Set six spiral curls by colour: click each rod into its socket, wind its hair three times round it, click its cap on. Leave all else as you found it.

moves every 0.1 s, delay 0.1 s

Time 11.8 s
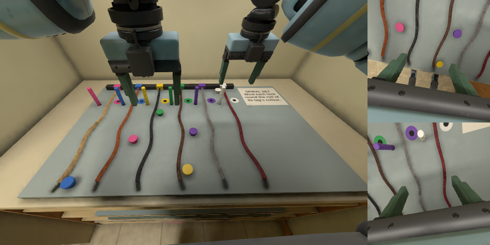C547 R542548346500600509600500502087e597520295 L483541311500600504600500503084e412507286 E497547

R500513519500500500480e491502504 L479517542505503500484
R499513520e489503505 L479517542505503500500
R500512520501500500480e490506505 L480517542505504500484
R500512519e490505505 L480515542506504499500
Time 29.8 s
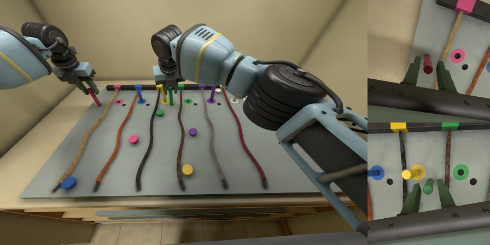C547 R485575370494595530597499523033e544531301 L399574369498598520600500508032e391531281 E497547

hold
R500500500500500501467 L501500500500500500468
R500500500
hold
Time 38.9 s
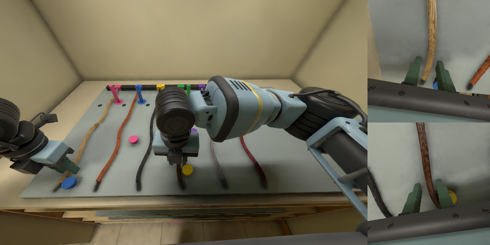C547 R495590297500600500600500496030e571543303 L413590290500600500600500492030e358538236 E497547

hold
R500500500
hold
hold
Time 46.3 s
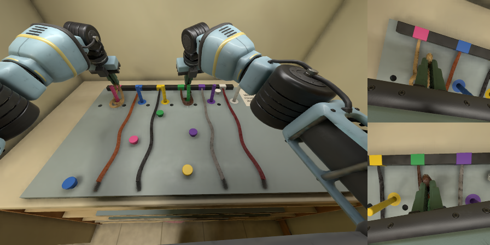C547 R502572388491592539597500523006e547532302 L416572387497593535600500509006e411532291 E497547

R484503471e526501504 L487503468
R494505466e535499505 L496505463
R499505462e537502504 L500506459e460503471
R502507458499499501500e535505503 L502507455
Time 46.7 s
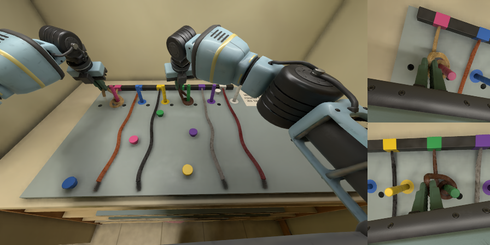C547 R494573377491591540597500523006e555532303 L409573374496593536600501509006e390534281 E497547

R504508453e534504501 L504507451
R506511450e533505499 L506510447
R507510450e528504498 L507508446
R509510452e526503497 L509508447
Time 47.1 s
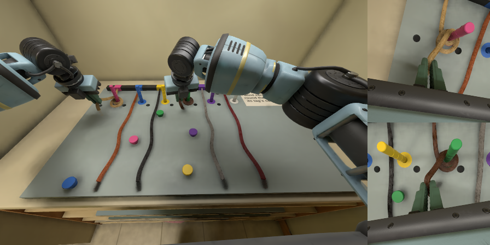C547 R495576358490591540597500523006e570534303 L410576354496593536600501509006e374536267 E497547

R510507457 L510506452
R511504470 L510504464
R510497491 L510498485
R511491512 L511493508
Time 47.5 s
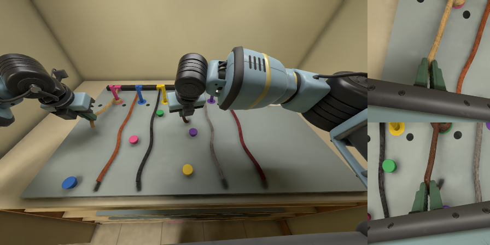C547 R500578340490591540597500523006e581535302 L414578333496593536600501509006e366537256 E497547

R514486528 L513487529
R521485536 L518486541
R528488537 L526487544
R530491538 L529490544
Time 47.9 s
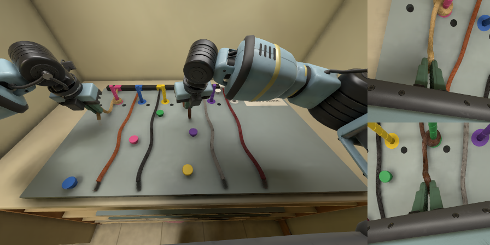C547 R506573350490591539597500523006e583533301 L420574343497594535600500509006e373535265 E497547

R526493542e501495499 L527492547e538492535
R518497546 L520496550
R508500549 L511499553
R499502547 L503501551
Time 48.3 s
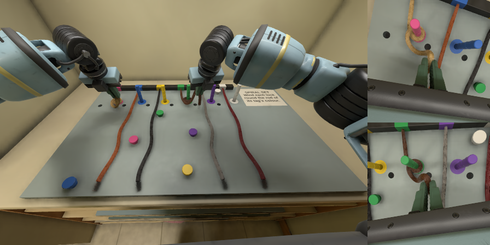C547 R517571368490592539597501523006e583532301 L431571363497594535600500509006e389533281 E497547

R492501539 L496501545
R486501531 L490501538
R479501522 L481501529
R472500516 L472501521
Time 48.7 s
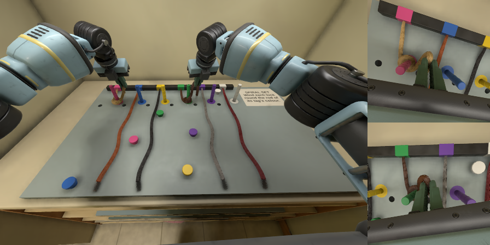C547 R514572386490592539597501523006e562532303 L429571384497594535600500508006e411532292 E497547

R467500509501501499500 L466500513
R462500496 L461500499
R463500484 L461501485
R474501475e512500502 L472503474
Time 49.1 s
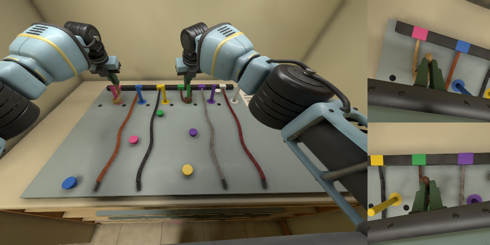C547 R501572388491592539597500523006e546531301 L417572387497594535600500509006e411531292 E497547

R484504471e525500504 L485504468
R495505467 L495504463
R501506462499499501500 L504505457
R512507461 L515506455
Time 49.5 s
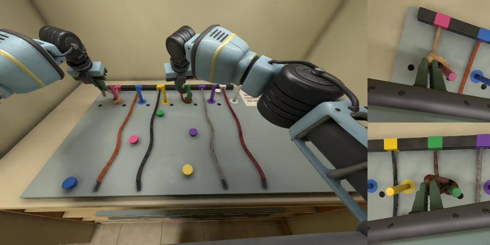C547 R493573377491591540597500523006e555532303 L408573375496593536600501509006e390534281 E497547

R526506467 L527506457
R535508475e546503497 L535507465
R537511482e544503494 L538509474
R529515487 L532514482
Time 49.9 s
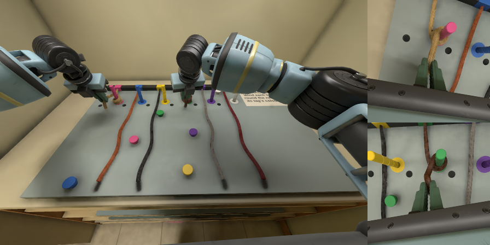C547 R504576362490591540597500523006e579534302 L420576356496593536600501509006e379536272 E497547

R515521490 L518521488
R504520493 L506521493
R501511494 L502511494499501499500
hold
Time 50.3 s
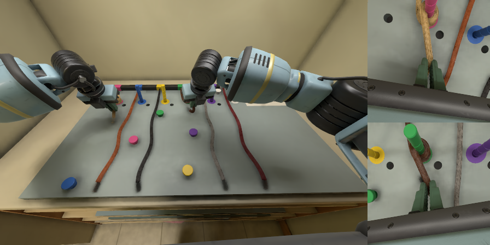C547 R510583359490591540597501523006e584538301 L426583352496593536600501509006e379539271 E497547

L503499497
hold
hold
R500504502 L501503502
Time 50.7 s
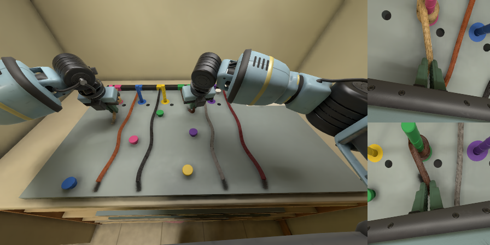C547 R510584358490591540597501523006e584538301 L426583351496593536600500509006e379539272 E497547

R499507505 L500507506
R499506505 L499506506
R499503504500500500520 L498503504500500500520
L499501502
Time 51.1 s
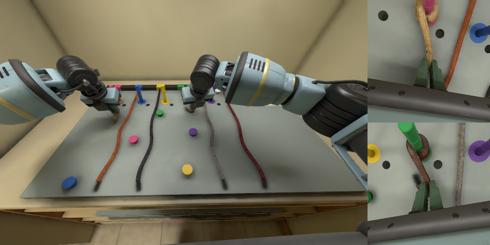C547 R510586360490591539597500523006e582539302 L426586353497594535600500508006e380540273 E497547

hold
hold
R500498500 L500499500
R500489499 L500490500
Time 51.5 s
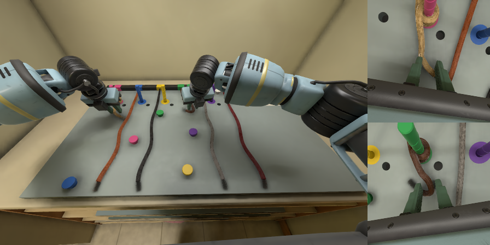C547 R510586361490591539597500523026e582539302 L426586354497594535600500508026e380540273 E497547

R502479496 L501482498
R509479487498500499500 L503480491499501500500
R517485476496501499500 L504484482498502500500
R524493466494501499500e528493491 L506491472496503500500e491491491
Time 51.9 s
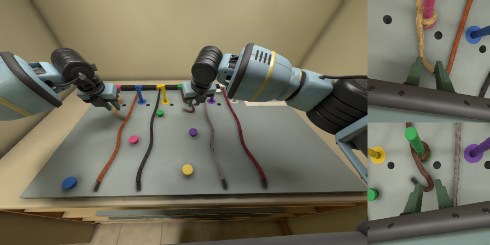C547 R511579358491592539597500523026e584536301 L427580352497594535600500508026e380538273 E497547

R528498459493501498503e531494489 L509496464494503500503
R530502457492501498500e533498487 L510499459493504500500
R530503457491501498500e532501486 L510502458492505500500
R530503456491500498500e532500484 L510502458492505500500
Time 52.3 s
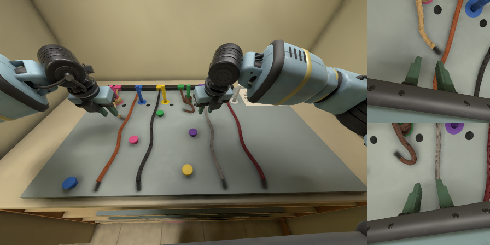C547 R522578342493595530598500522029e597534297 L430578338498596528600501503029e376536268 E497547

R530502456492500498500 L511501458492505501500
R530502456492501498500 L510501457492505501500
R530503456491501499503 L510502457492505500503
R530503457491501499500 L510502458493504500500
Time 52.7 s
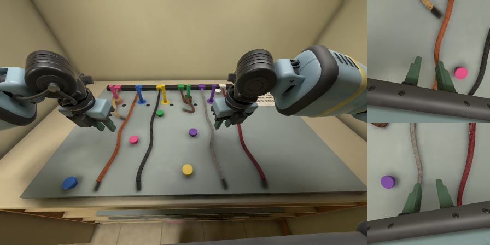C547 R535579323496598520598500521029e610535290 L434578320499598517600502495029e373535265 E497547

R530502457491501498500 L510502458493504500500
R530502456492501498500e527498475 L510502458492505500500
R529502457492501498500e526498474 L510502459492505500500e497497496
R525502463493500498500e522499476 L509501466493504500500
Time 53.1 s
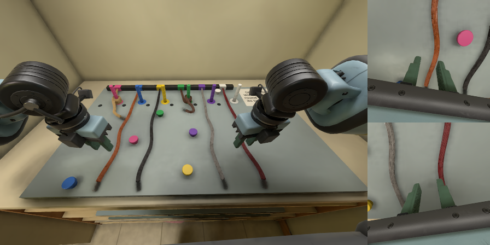C547 R548579305498600508598500520032e623535279 L439579301500600507599501488032e370536262 E497547

R520501471494500499500 L507501474495503500500
R511501483 L503502486
hold
R500501500499500499500 L500500500
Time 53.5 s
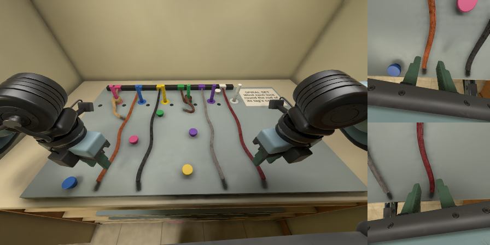C547 R557580292499600501598500520032e630535271 L441580290500600500599500484032e370535261 E497547

hold
R500500500
R500501500500500500497 L500501501500501500497
R502510500500501500500 L498510502500503500497
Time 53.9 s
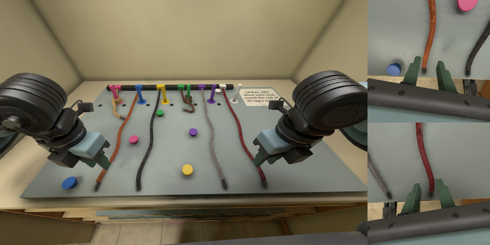C547 R557580292500600500598500520032e630535271 L442580290500600500599500484032e370535261 E497547

R504519500 L497519504500505500500
R503521500 L498521503500504500500
R502518500 L499518501
R501512500 L499512500
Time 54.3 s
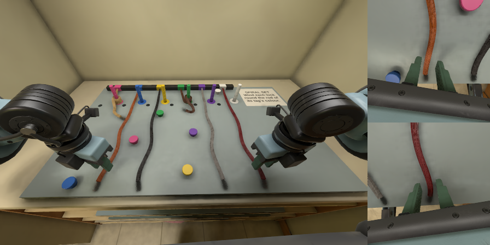C547 R558587292500600500598500519029e631539270 L441587291500600500598500478029e370539261 E497547

R500507500 L500507500
L500503500
R500501499
R500501500500500500471 L500500500500500500471
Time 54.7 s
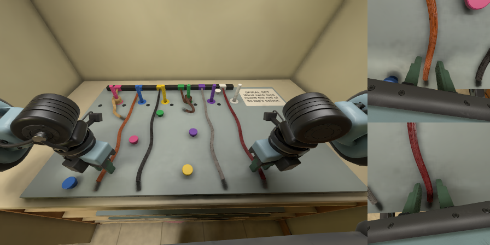C547 R558590292500600500598500519029e631540270 L441590291500600500598500478029e370540260 E497547

hold
hold
hold
R500499500 L500499501
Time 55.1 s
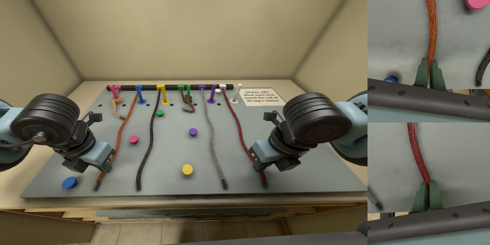C547 R558590292500600500598500519006e631540270 L441590291500600500598500478006e369540260 E497547

R500492501 L500491502
R500482505501500500500 L500482505501500500500
R499470514504502501500 L500470514505498500500
R499463525508504501500 L499463525509496499500e503482503
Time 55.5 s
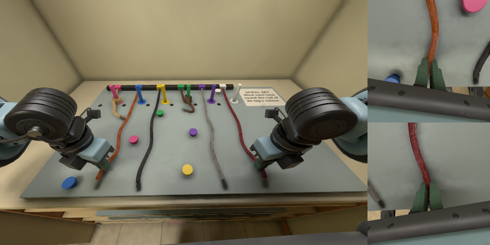C547 R558585294500600501598500518006e631537270 L441585293500600501598500479006e370537261 E497547

R500465535512505500500 L500466532513496499500e503483503
R500473542514505500500 L500475537516496499500e503490503
R500481548512505501500 L501482544515496498500e505495506
R500486552508505501500e489494512 L501487549513495498500e509497511
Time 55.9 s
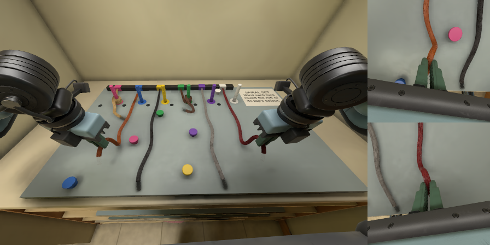C547 R558572307500599516599498512006e629533273 L441572305501598518599502484006e371533262 E497547

R502490554504505501500e486496515 L503491553509495498500e513498516
R505493554502504501500e486498515 L506493555507495499500
R511497553502504501500e487499513 L513496553505495499500
R518500551502504500500e490501510 L520498550504495499500
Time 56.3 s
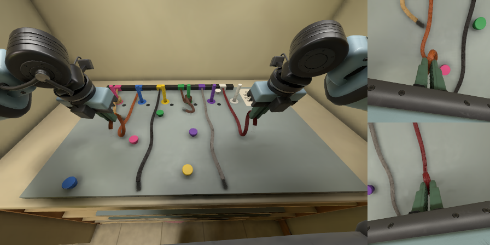C547 R559567332499597523600500504006e622531280 L443567330501594533600501493006e380531272 E497547

R522503549e491503509 L526501548
R524506549500501500500e489502510 L528505548
R524507549e486501512 L527506548501500500500
R522508549 L524507549
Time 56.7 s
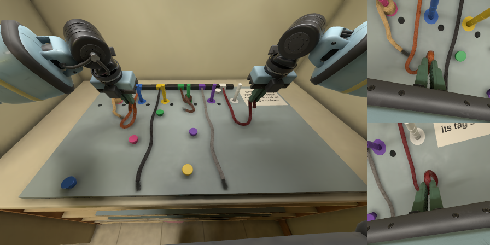C547 R567567351500597523600500501006e618531283 L452567348501594534600501496006e391531282 E497547

R517508550 L520509550
R512506551 L515508552
R504505545 L506505547
R498503539 L499503542
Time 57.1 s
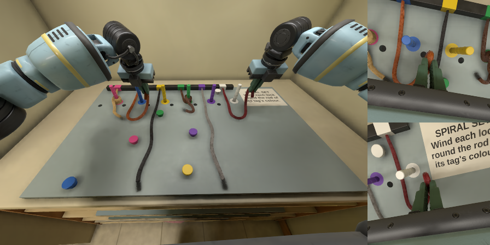C547 R575571375499597523600501501006e603532294 L461571372501594535600500496006e415531293 E497547

R490501534 L492502537
R479501528 L482502531
R470502522501500499500 L473501525
R462501509 L463501512
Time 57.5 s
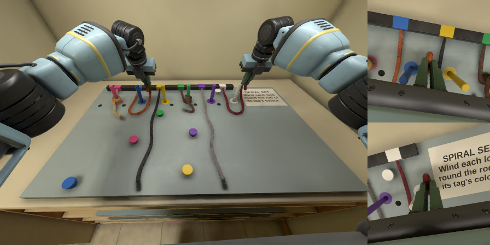C547 R569571388499597523600501501006e581530301 L455571387501594535600500496006e429531295 E497547

R458501495e490499502 L458501498
R466501482e515501496 L463502485
R478502474e528503493 L476503475
R489505467e537505489 L487504466
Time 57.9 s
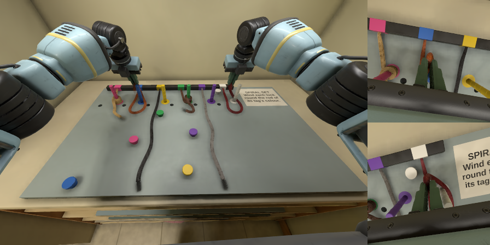C547 R555572386500597524600499501006e581530302 L441572386501593536600500496006e417532293 E497547

R496506460 L496505459
R501507454 L501507453
R504508450499500501500 L503508449
R505510447e540505479 L503510446
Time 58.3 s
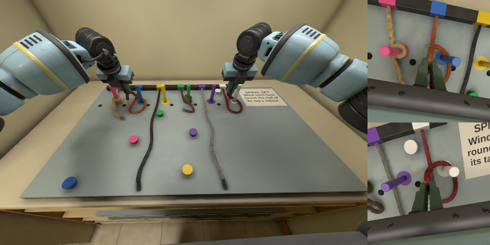C547 R552574367500597525600500501006e602534294 L438574367501593536600501496006e392535282 E497547

R504510446 L504510445
R503509445 L505510445
R502508445 L506508446
R501506445 L507506445
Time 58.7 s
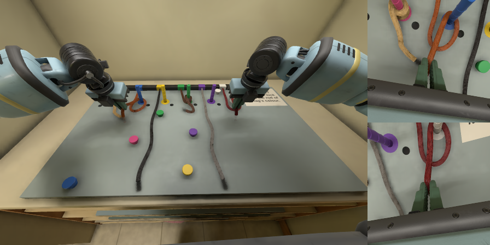C547 R553578348500597525600500501006e613535287 L439578346501593536600501496006e382537274 E497547

R500504445e522501481 L507504445499500499500
R499504446e520499482 L507503447
R499503453e516498485 L506503453
R500502463 L505502463
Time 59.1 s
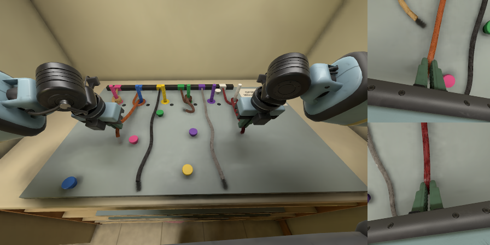C547 R553580322500597525600500501006e624536278 L442580321501593536600500496006e372538264 E497547

R500502480 L503502480
hold
R500500500
hold
